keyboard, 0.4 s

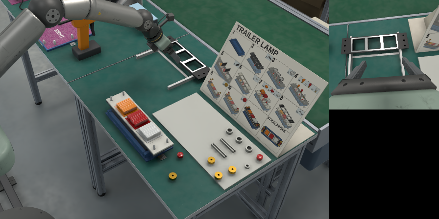R 27 977 1309, 45 85 29, 56 -1 -83, 104. Base. Camera 1089, 1 70 71, 100 -1 0

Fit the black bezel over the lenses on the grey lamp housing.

> d43 f10 w71 i5 l7
